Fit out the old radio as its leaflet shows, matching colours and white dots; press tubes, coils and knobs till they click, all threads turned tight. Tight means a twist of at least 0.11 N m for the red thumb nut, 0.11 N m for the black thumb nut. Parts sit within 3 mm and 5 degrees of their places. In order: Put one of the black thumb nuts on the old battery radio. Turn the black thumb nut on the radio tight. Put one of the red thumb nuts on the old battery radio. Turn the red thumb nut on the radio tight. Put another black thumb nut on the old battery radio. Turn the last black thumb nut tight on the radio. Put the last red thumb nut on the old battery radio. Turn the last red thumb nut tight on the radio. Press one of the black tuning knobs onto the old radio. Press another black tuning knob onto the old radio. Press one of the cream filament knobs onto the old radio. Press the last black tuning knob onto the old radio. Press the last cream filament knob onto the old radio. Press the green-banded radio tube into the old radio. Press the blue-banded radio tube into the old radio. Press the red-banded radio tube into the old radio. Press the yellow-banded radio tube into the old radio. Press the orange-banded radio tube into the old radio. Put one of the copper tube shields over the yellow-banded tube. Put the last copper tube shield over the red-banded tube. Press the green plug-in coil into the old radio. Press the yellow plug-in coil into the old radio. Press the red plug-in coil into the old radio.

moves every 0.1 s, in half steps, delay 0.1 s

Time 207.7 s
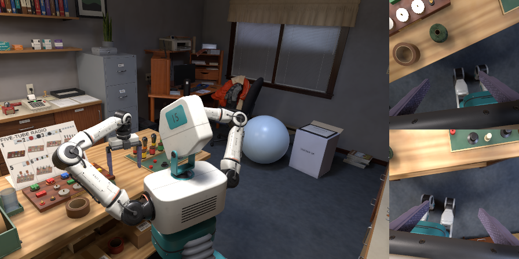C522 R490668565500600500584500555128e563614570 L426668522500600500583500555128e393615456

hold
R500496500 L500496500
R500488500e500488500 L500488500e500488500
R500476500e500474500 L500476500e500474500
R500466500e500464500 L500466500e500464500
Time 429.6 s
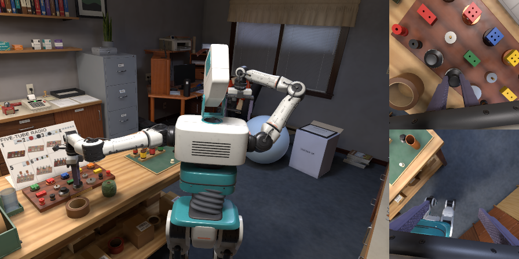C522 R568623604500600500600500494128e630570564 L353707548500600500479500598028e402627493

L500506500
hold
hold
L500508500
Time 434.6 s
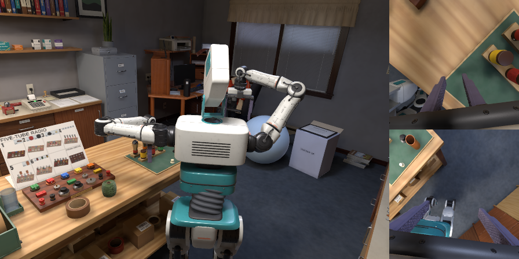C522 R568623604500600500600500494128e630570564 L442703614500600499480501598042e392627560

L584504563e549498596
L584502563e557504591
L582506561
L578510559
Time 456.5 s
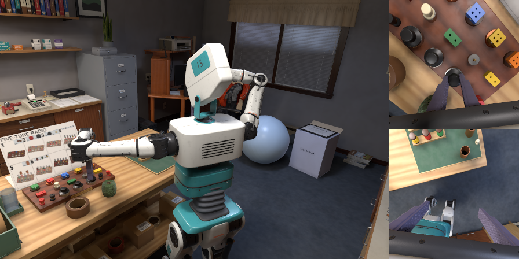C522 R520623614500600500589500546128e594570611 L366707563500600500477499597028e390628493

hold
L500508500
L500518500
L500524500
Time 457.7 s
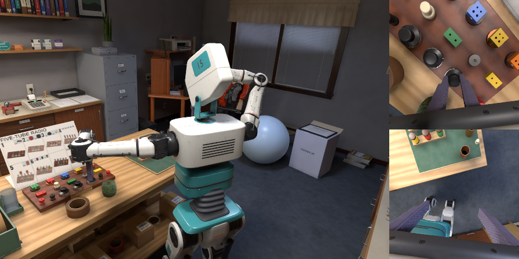C522 R520623614500600500589500546128e594570611 L365709563499600501476499597028e390628493

hold
L500500500
L500494500
hold
L500492500
hold
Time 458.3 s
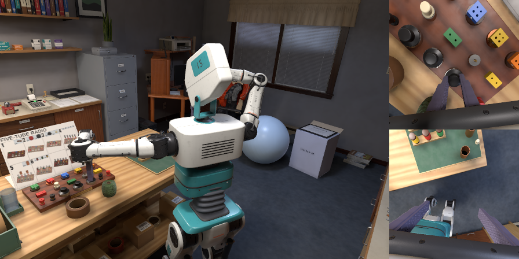C522 R520623614500600500589500546128e594570611 L365709563500600501476499597028e390628492

hold
L500492500498500498514
hold
L500494500500500500500
hold
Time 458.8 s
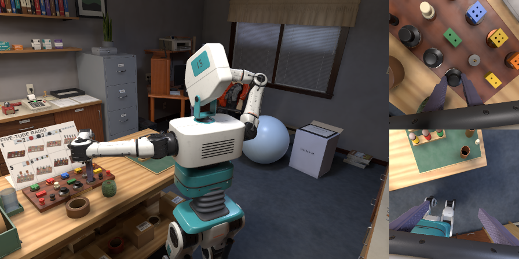C522 R520623614500600500589500546128e594570611 L365708563500600501476500597042e390628493

L502490500
L500468502
L501450516500494500500
L505448538500482500500
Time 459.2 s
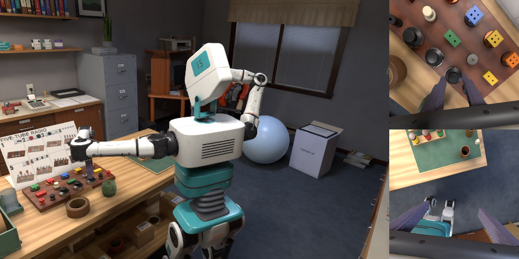C522 R520623614500600500589500546128e594570611 L365703564500600501476499597042e390627493

L507458558498474500500e493488553
L506472570498470500500e496488565
L507478574500468500500e498492570
L509480574500466500500e503494574
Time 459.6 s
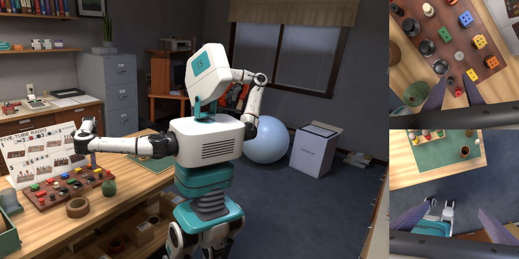C522 R520623614500600500589500546128e594570611 L367695577500600500457500590042e389625503

L509478575500466500500e507492576
L509478575500468500500
L507480574500468502500
L507480574502468502500
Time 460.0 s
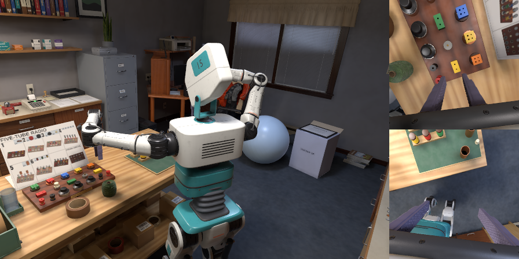C522 R520623614500600500589500546128e594570611 L369690593501600499435501576042e391623520

L507478572502468502500
L506480568500470500500
L505484558500476500500
L504488544500482502500
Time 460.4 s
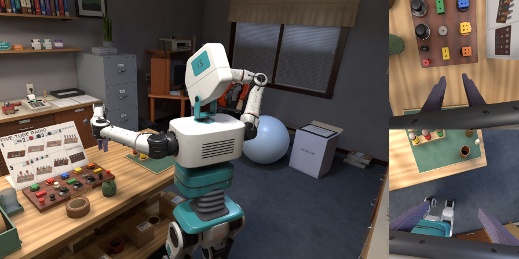C522 R520623614500600500589500546128e594570611 L370685609501600500419501559042e396622537

L502492526502488502500
L501498510
hold
hold
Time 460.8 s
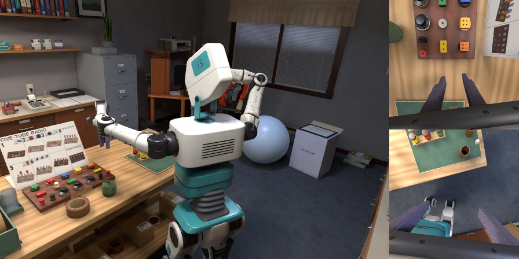C522 R520623614500600500589500546128e594570611 L371684613501600501415500552042e400621544

hold
B500500497
B500500490
B500500480
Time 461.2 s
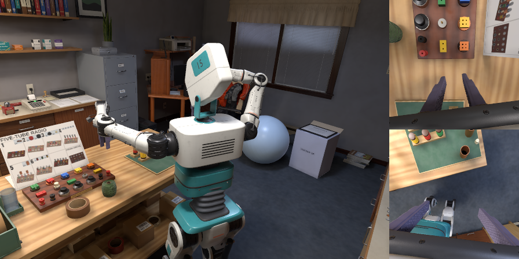C522 R521623614500600500589500545128e594570611 L372684614501600501415500553042e400621544

L502500502 B500500470
R502500500 B500500461
R502500500 L502498502 B500500452
B500500443
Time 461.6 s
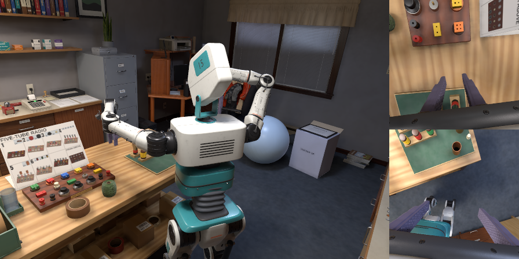C522 R530623614500600500593500536128e602570605 L382684630501600501421500561042e403621555

L502500502 B500500436
R502500500 L500500502 B500500431
R502500500 L500500502 B500500427
B500500424
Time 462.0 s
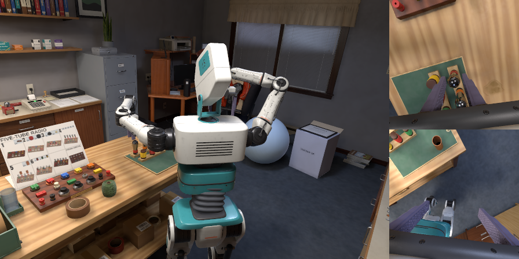C522 R549623611500600500599500516128e617570588 L407684657501600500435500576042e412621578

B500500423
B500500422
B500500423
B500500426
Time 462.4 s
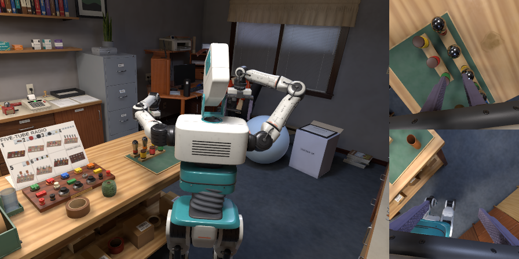C522 R570623603500600500600500492128e630570565 L443684681501600500455500589042e429621604

B500500430
B500500436
B500500442
B500500450
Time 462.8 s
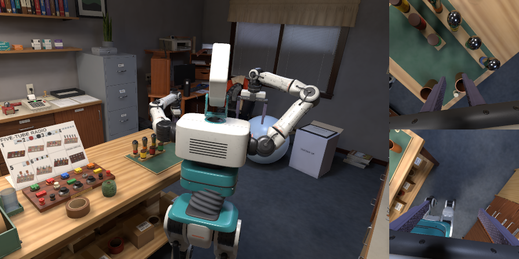C522 R586623592500600500596500472128e637570541 L478684695501600500475500597042e449621623

L498500500 B500500458
L498500500500500500500 B500500467
R498500502 L498500500 B500500477
L498500500 B500500488
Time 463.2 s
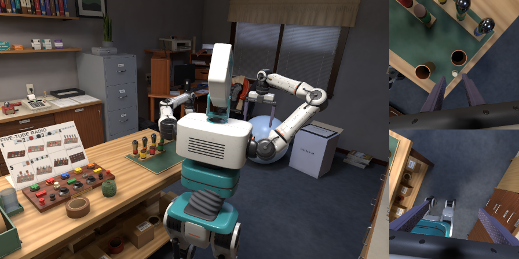C522 R594623584500600500592500460128e639570526 L499684699500600500487500599042e464621632

L496500500
R498500500
hold
hold
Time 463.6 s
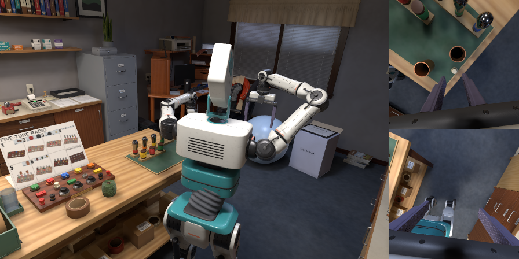C522 R595623584500600500591500459128e639570524 L501684700500600500488500599042e466621634

hold
L508520501
L516542501500502502500
L518564502500504502500
L514578501
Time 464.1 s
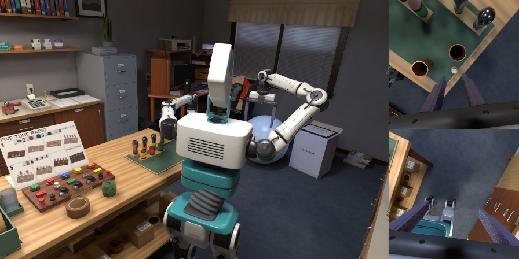C522 R595623584500600500591500459128e639570524 L503689700500600500488500599042e467623634

L506584499
L502582500
L502572500
L500558502
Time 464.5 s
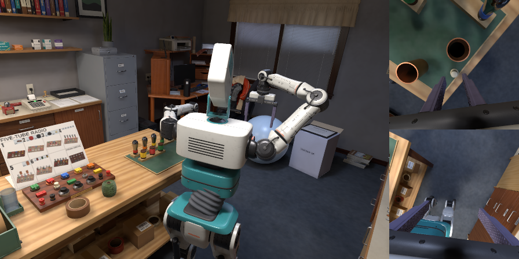C522 R595623584500600500591500459128e639570524 L505706700500600500490500599042e470631634

L500544502
L500532500
L500518500
hold
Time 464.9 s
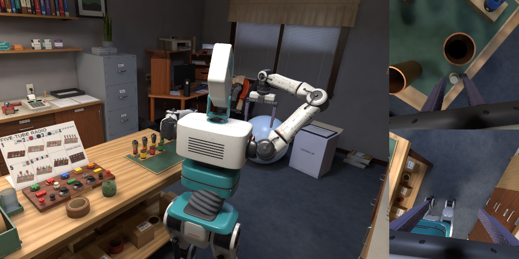C522 R595623584500600500591500459128e639570524 L505717700500600500490500599042e473636634

hold
hold
L500500500500500500460
L500500500500500500460
L500500500500500500460
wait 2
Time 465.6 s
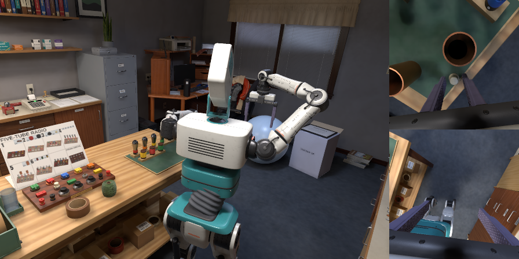C522 R595623584500600500591500459128e639570524 L505718700500600500490500599042e473637633

L500500500500500500479
hold
hold
L500486500
L500460500
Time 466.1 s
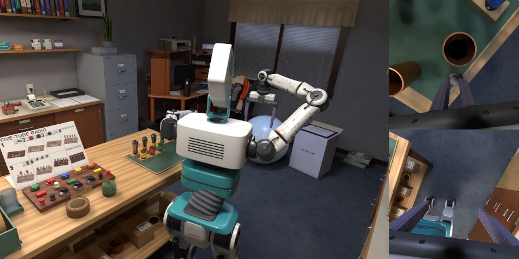C522 R595623584500600500591500459128e639570524 L505718700500600500490500599021e473637633

L498434500
L496420496
L489416487
L474420476
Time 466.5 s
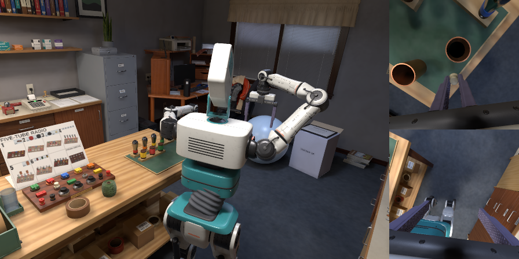C522 R595623584500600500591500459128e639570524 L504705700500600500490500599021e469630634

L452436462
L433460446498498498500
L422482437
L417498431498498500500
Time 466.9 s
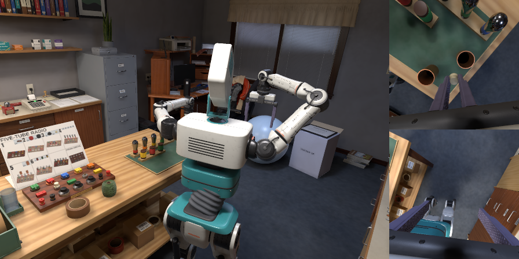C522 R595623584500600500591500459128e639570524 L495691692500600501489499599021e451624630

L417504429
L417506429496498500500
L415506431
L415508431498498500500
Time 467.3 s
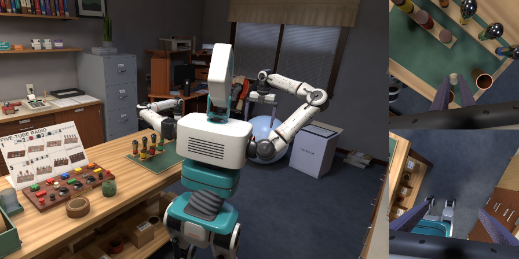C522 R595623584500600500591500459128e639570524 L477691677500600501488499599021e429624618

L417508431
L417506431498498500500
L415506431
L415506431498498500500
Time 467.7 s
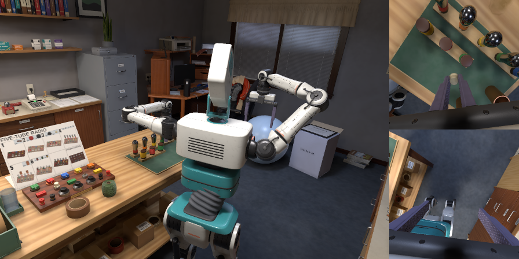C522 R595623584500600500591500459128e639570524 L458692662500600501486499599021e412625602

L417504431
L417504431498498500500e462500409
L417506431498498500500e469504408
L418506433498498500500e475504408
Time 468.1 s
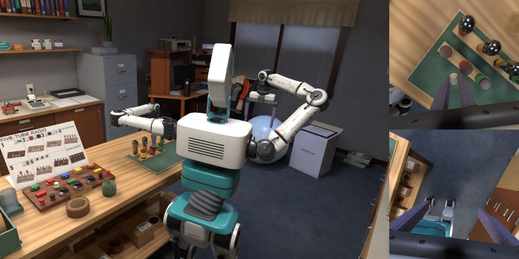C522 R595623584500600500591500459128e639570524 L439693647500600501485499599021e402624581

L418504433498498500500e481500407
L417504431e490500409
L417504431498498500500e500504410
L418504433
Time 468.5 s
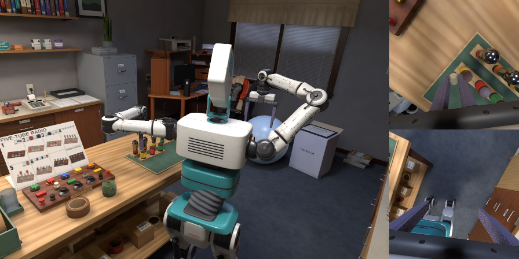C522 R595623584500600500591500459128e639570524 L421694632501600500484500599021e398625560

L416506433500498502500
L415506431500498502500e511498423
L417504431e516502430
L418504433498498500500e515500440
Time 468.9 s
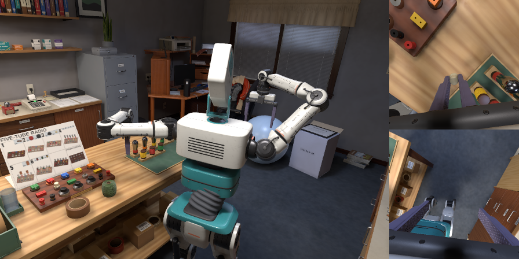C522 R595623584500600500591500459128e639570524 L403695617500600501483499598021e400625541

L417504431e517500446
L417504431498498502500e516500454
L418504433500498502500e516502458
L416504433500498502500e515500464
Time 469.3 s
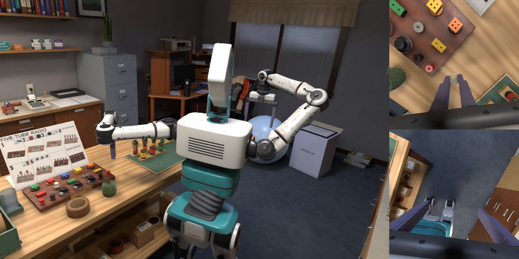C522 R595623584500600500591500459128e639570524 L384696602501600500481500598021e403625529

L416504433e510500477
L417504431498498500500e508500483
L420506433e507502487
L422510437500498502500
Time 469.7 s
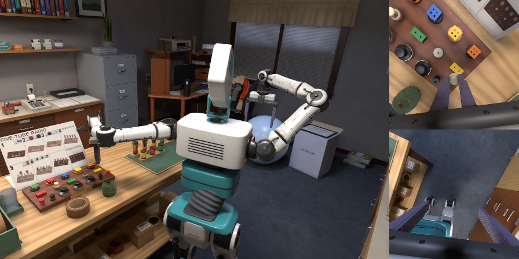C522 R595623584500600500591500459128e639570524 L366697587501600500480500598021e406626523

L437520450
L465532471498498502500
L487532489
L496516498
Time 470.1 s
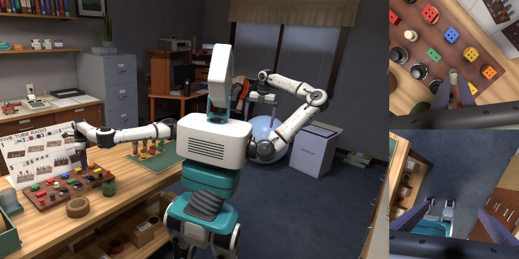C522 R595623584500600500591500459128e639570524 L353701576501600500479500598021e406627523

hold
hold
hold
L500508500
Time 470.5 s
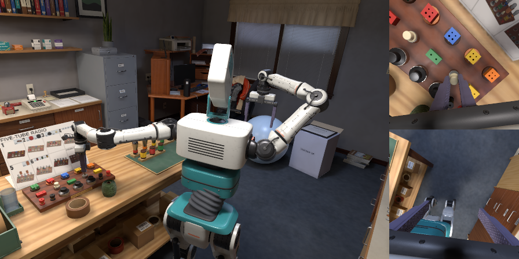C522 R595623584500600500591500459128e639570524 L352703575500600500479500598021e406628524

L502516500
L502518500
L500514500
L500512500
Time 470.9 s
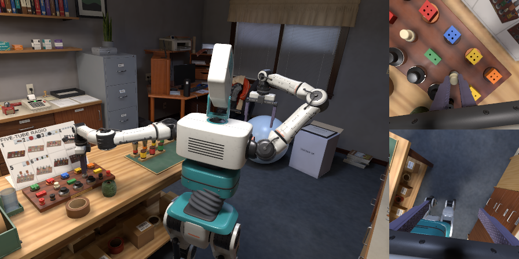C522 R595623584500600500591500459128e639570524 L352706575500600500479500598021e406629524

L500510500
L500506500
hold
hold
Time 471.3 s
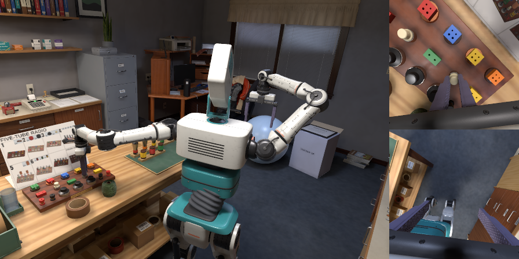C522 R595623584500600500591500459128e639570524 L352708575500600500479500598021e406630524

L500508502
L500516500e502516500
L500522500
L500532500
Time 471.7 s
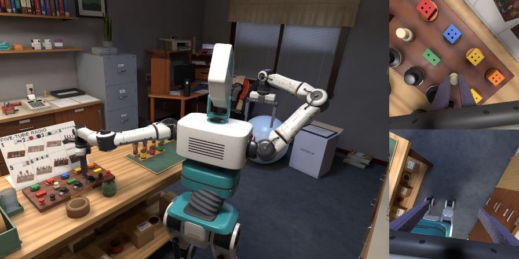C522 R595623584500600500591500459128e639570524 L352709575500600500479500598021e406631524

L500532500
hold
L500520500
L500512500
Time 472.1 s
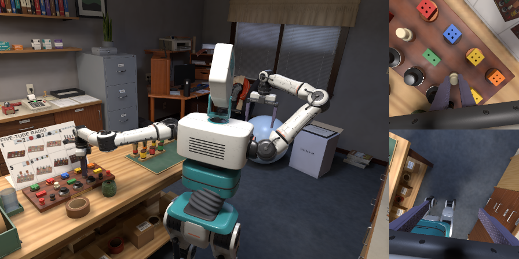C522 R596624583499600500591501459128e639570524 L352709575499600500479500598021e406632524

L500510500
hold
hold
L500502502
L500496502
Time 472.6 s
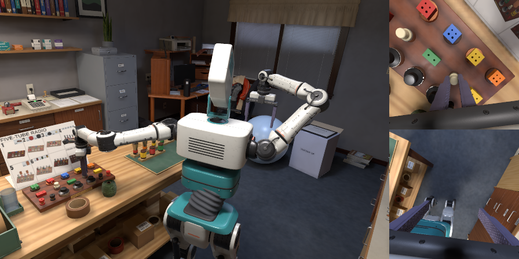C522 R595623584500600500591500459128e639570524 L352709575499600500479500598021e406631524

L500494502
hold
hold
L500494500500500500536
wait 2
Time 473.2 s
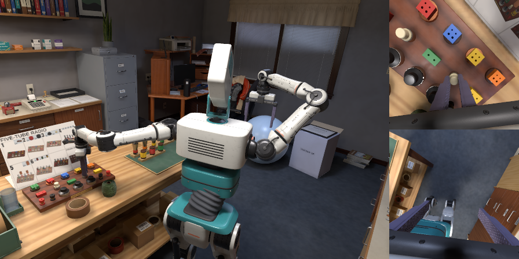C522 R595623584500600500591500459128e639570524 L352709575500600500479500598021e406631524

hold
hold
hold
L500486500
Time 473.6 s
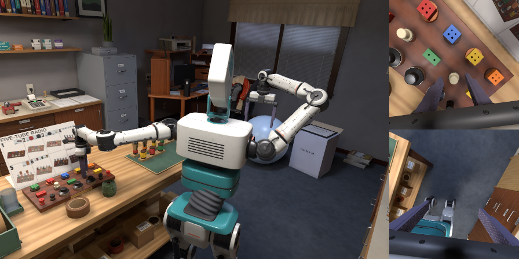C522 R595623584500600500591500459128e639570524 L352709575500600500479500598057e406631524

L500462500
L505440508
L512428523500498500500e498474502
L522436546500496500500
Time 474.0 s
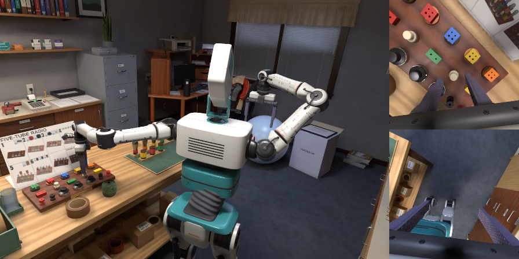C522 R595623584500600500591500459128e639570524 L353701576500600500479500598057e406627523

L534458569500494498500
L542478587500494498500
L543490592500492500500e482496548
L545494594500492500500e481504556
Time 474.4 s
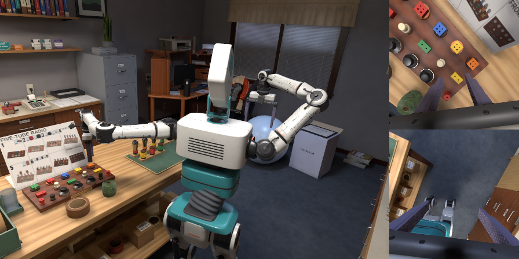C522 R595623584500600500591500459128e639570524 L359691590500600500475500597057e403622529

L545494594502492500500e483500558
L545494594502492500500e486496562
L545492594500492500500e488500565
L545492594500492500500e490504571
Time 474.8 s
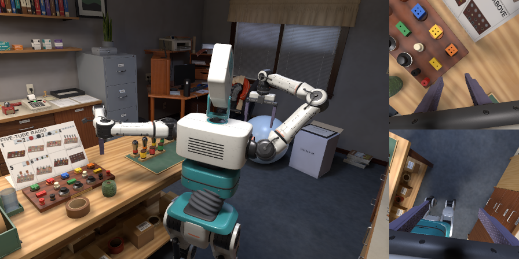C522 R595623584500600500591500459128e639570524 L369689611500600500469500595057e400622542

L543494594502492500500e495500573
L543494594502494500500e497502581
L545492594500494500500e504504582
L545494594500492500500e508506586
